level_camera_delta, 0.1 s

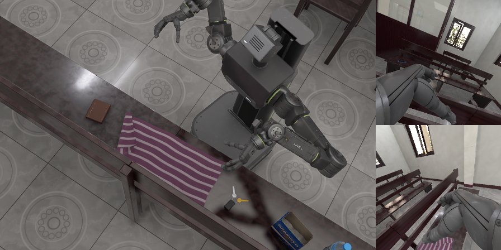R 22 1446 1022, -17 62 -77, -96 5 26, 75, tips 13 -5 104, 18 82 106, 3 84 105, -10 84 102, -24 83 88. L 249 1541 574, -90 43 8, 13 8 99, 81, tips 13 10 103, 18 -89 104, 3 -89 105, -11 -90 102, -24 -88 86. Camera 2161, 7 91 41, 100 -7 0

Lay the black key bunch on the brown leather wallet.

R492521493505487512480t500512500i500489500m500488500r500489500l500495503 L500500500500500500500
